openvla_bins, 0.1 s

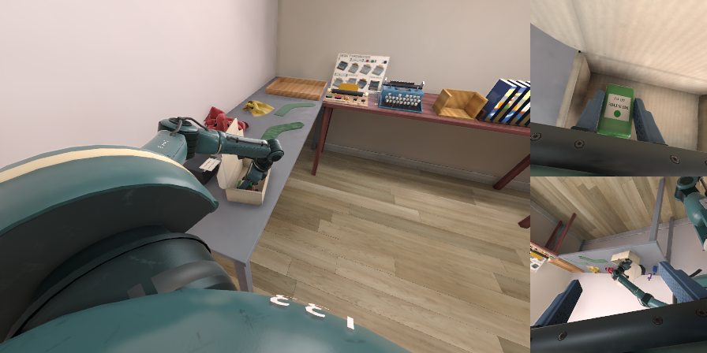R 341 167 58, -25 4 97, -66 72 -21, 110. L -87 26 771, -55 55 63, 18 -66 73, 41. Base. Head 46 42. Camera 587, 0 -74 -67

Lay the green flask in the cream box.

128 128 128 128 128 128 255 128 128 128 128 128 128 83 128 128 128 128 128
